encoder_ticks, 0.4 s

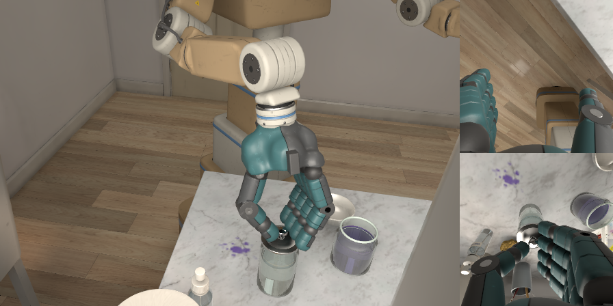R joints 32 38 70 -144 88 112, 637 -475 156, 28 0 -96, 40 91 11, 15, tips 0 -27 180, 43 13 184, 14 13 184, -14 13 184, -43 13 184. L joints 50 12 48 14 -95 96, 660 242 103, 0 0 -100, 0 -100 0, 156, tips 0 97 180, 43 -93 183, 14 -93 183, -14 -93 183, -43 -93 183. Torso joints 577. Camera 982 -852 624, -67 50 -55, 57 82 4
2414,2481,2849,413,3051,3322,15,0,-27,180,43,13,184,14,13,184,-14,13,184,-43,13,184,2614,2182,2591,2203,962,3138,156,0,97,180,43,-93,183,14,-93,183,-14,-93,183,-43,-93,183,577

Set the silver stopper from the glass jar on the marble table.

2422,2495,2868,425,3076,3332,0,0,-22,178,43,10,183,14,11,183,-14,10,183,-43,10,183,2614,2182,2591,2203,962,3137,156,0,97,180,43,-93,183,14,-93,183,-14,-93,183,-43,-93,183,577
